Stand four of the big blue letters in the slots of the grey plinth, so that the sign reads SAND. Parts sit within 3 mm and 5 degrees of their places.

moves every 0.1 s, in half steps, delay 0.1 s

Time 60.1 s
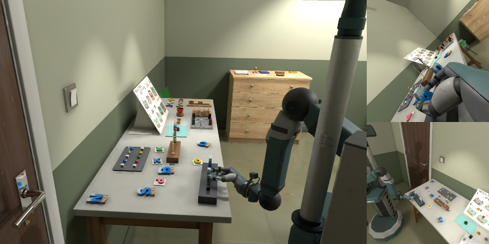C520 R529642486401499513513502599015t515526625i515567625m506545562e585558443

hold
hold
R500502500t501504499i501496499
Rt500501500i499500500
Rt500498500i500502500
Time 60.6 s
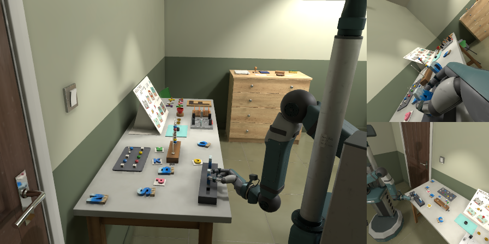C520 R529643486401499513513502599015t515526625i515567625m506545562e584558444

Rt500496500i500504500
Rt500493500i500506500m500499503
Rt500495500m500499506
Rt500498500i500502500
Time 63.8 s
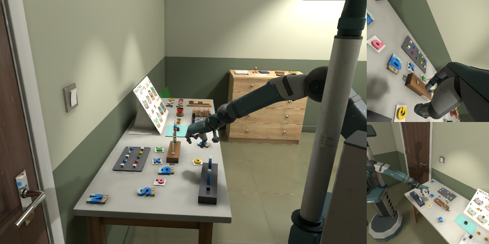C520 R514627524506590543406490534024t515520625i515574625m506544574e593544438

R486518519508482482500
R490512512504490489500
hold
hold
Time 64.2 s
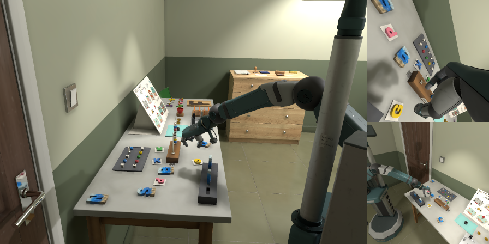C520 R512631528512587548403501523024t515520625i515574625m506544574e591549441

R500498500502500502500
hold
R500500500500500500500
B498500500
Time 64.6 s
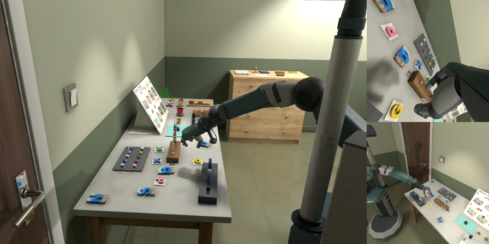C520 R512630529511587549403500522024t515520625i515574625m506544574e591548441

B492500499
B483500498
B474500497
B466500497
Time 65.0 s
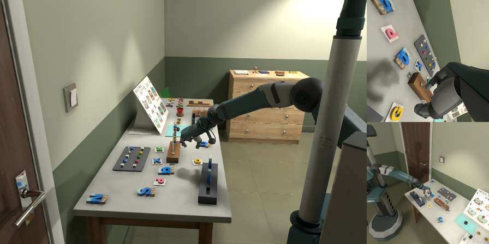C520 R509631526511587548403500523024t515520625i515574625m506544574e586548436

B458500496
B451500495
B445500494
B440500493
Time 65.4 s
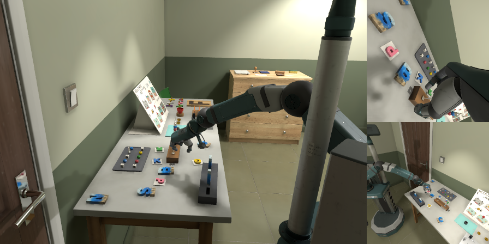C520 R495631512512587548403500524024t515520625i515574625m506544574e572548423

B435501493
B432501493
B430501494
B429500494
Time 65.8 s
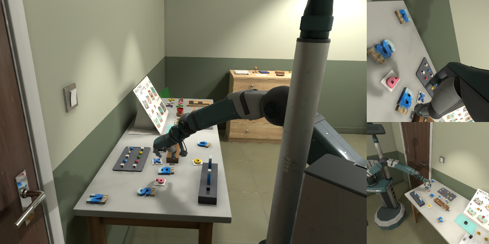C520 R477631495513587548404500526024t515520625i515574625m506544574e552548404

B429500494
B430500493
B433501492
B436501493
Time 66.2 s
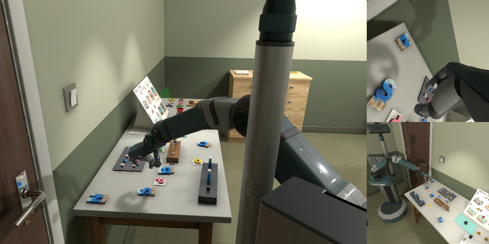C520 R458630477514587548404500528024t515520625i515574625m506544574e531548385

B441500495
B447500497
B453500496
B460500495
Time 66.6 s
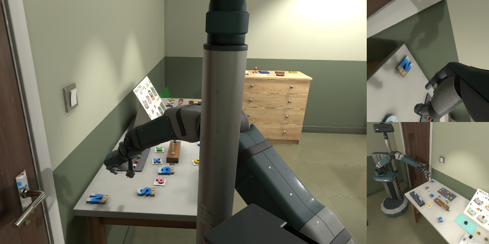C520 R443630465515587548404500529024t515520625i515574625m506544574e514548370

B468500496
B477500497
B486500499
B494500500
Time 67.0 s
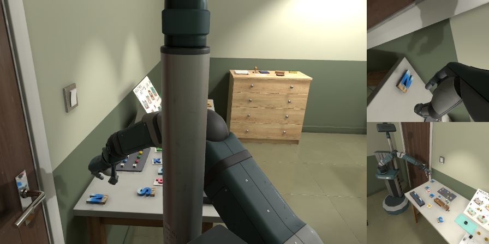C520 R435630458515587548405500530024t515520625i515574625m506544574e507548364

hold
hold
hold
hold
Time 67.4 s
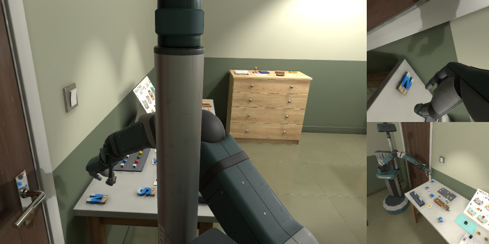C520 R435631457515587548405500530024t515520625i515574625m506544574e506548364

R490512509t500488500i500511500
R478526519t500479500i500521500
R465544529
R458552535500498500500
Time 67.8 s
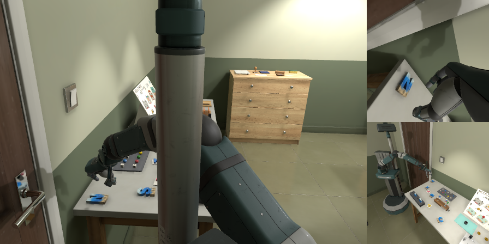C520 R432634460515587547405500530046t515505625i515589626m506544574e503556367

R462558534
R467558529
R478548517
R490534507
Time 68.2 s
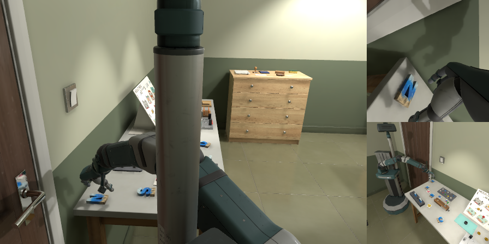C520 R424646467515587547404501529055t515499625i515595625m506544574e498572373

R496518501
hold
R500500500
hold
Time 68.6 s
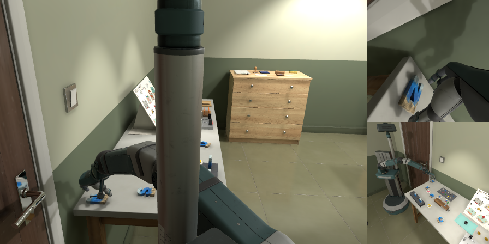C520 R423650468515587547404500529056t515499625i515595625m506544574e497574373

hold
hold
R499514498
R499528498
R499528498
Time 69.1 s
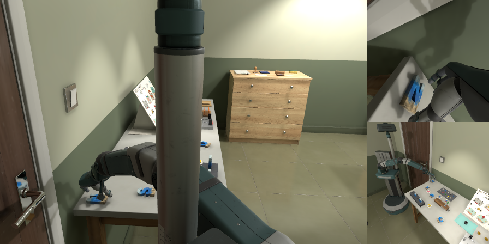C520 R423654467515587547404500529056t515499625i515595625m506544574e497575373

R499518498
R499510498
R500504500
R500500500502500499500
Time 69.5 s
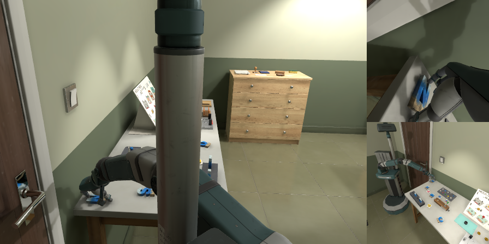C520 R423655467515587547404500529056t515498625i515595625m506544574e497576374

hold
hold
R500500500500500500500t500504500i500495500
hold
Ri500495500
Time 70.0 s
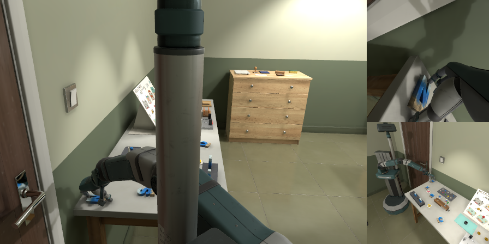C520 R423655467514587548404500529053t515500625i515592625m506544574e497576374

Rt500504500i500495500
Ri500495500
Rt500504500i500495500
Rt501499500i500499500
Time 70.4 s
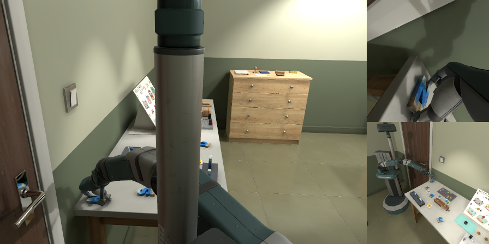C520 R423655467514587548404500529047t514504625i515587625m506544574e497576374

Rt501506500i501493500m500500499
Rt501514500i501486500m500500497
Rt502520500i502481499
R502498499m500500497
R502486499t501520499i501480498m500500497
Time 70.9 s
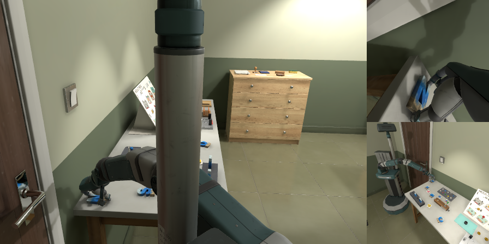C520 R423655467514587548404500529044t515505625i515585625m506544571e497576374

R502468499i501480498m500500497
R507446496m500500497
R517432489498502499500
R543430475495504497500m500500497
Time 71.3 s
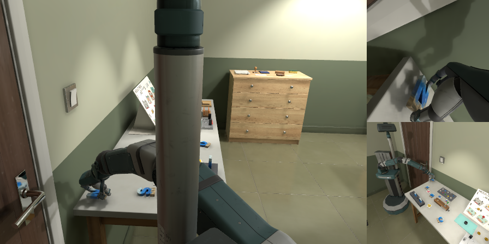C520 R426644466515587547404501530044t515506625i515585625m506544567e499568372

R568434463492504494500
R588452451489506491500m500500497
R598472444486506489500
R601482441486508489500
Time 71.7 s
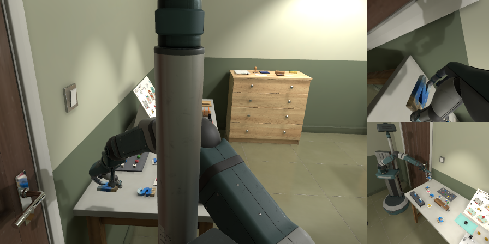C520 R442635456521589541406507533044t515506625i515585625m507544564e508548365

R601484439486508489500
R600486437486508489500
R597486438486508489500
R584488444487506491500
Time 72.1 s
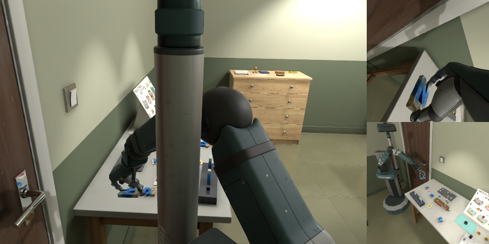C520 R463632442529590532408516536044t515506625i515585625m507544563e518534356

R569490453490506495500
R552494466493504496500
R537496477495504497500
R520498490
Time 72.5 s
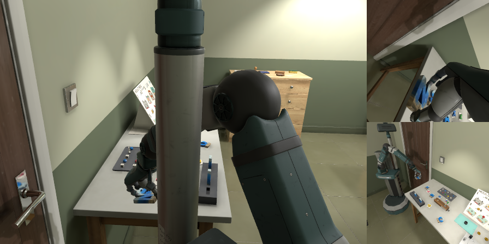C520 R474631434533591526410521539044t515506625i515585625m507544563e524528350

hold
hold
R500500500
Rt499519499i502480498m500501499
B504500502
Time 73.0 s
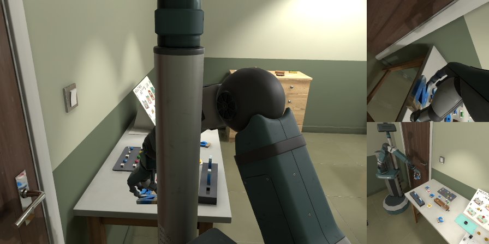C520 R475631434533591526410521539044t515506625i515585625m507544563e524528349

B512500507
B522500513
B531501519
B539501524
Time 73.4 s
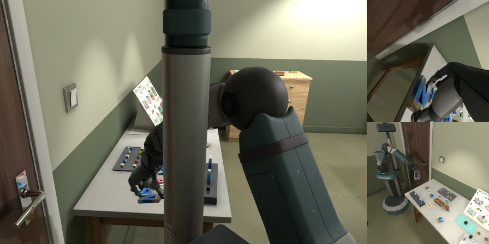C520 R477630437532591527409521536044t514506625i515585625m506545562e529528354

B546501527
R500500500 B552501530
B558502535
B563502538
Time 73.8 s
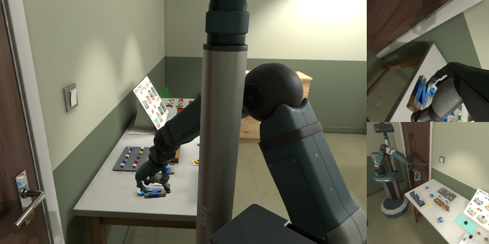C520 R481630444530591529407521529044t514506625i515585625m506545562e541528368

Rt502519499 B567502539
B569503541
B571503543
B571503542
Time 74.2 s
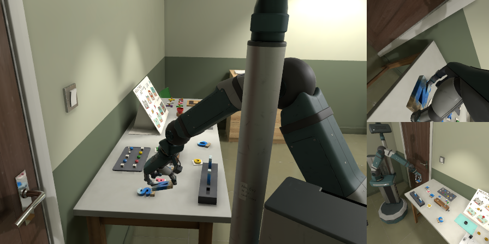C520 R484631456526591533404521517044t514506625i515585625m506545562e554528388

B570503540
B568503540
B565502537
B560502534
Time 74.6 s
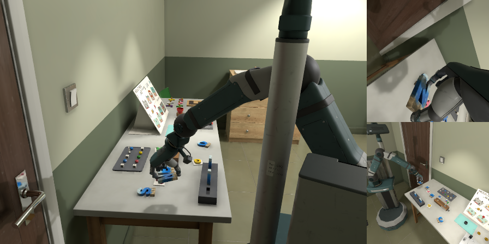C520 R488631468522591535402521505044t514506625i515585625m506545562e565528409

B555502532
B549502529
B542501524
B534501519
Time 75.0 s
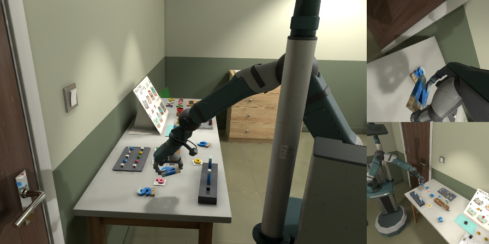C520 R489631479518591537402521495044t514506625i515585625m506545562e571528426

B525501515
R500498498 B516501510
B507501504
hold
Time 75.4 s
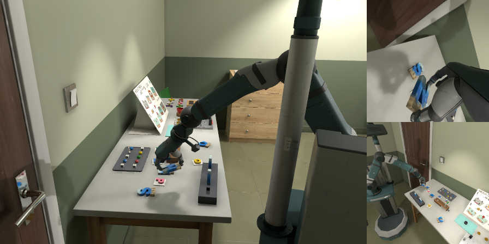C520 R490630483517591538403521492044t514506625i515585625m506545562e573528432

hold
R500500500
hold
hold
